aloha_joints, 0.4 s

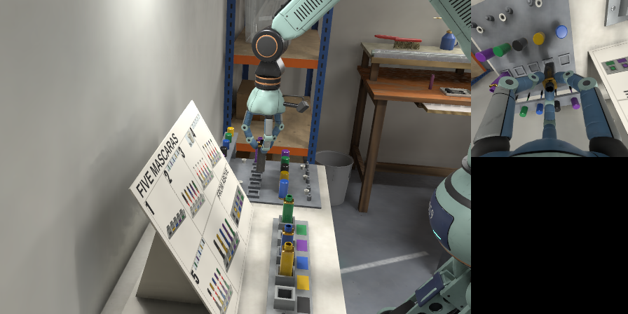R joints 9 28 101 1 43 -55, 484 -86 122, 0 -1 -100, 70 71 -1, 19, tips 0 -18 146, 14 9 146, -16 9 146. Torso joints 280. Base. Camera 430 977 559, 10 -91 -41, -99 -13 4
[0.165, 0.497, 1.764, 0.013, 0.744, -0.968, 0.14, 0.000, -0.018, 0.146, 0.014, 0.009, 0.146, -0.016, 0.009, 0.146, 0.280, 0.000, 0.000, 0.000]

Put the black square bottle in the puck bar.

[-0.062, 0.408, 1.847, -0.017, 0.754, -0.729, 0.04, 0.000, -0.002, 0.139, -0.005, -0.003, 0.134, 0.003, -0.002, 0.135, 0.280, 0.000, 0.000, 0.000]
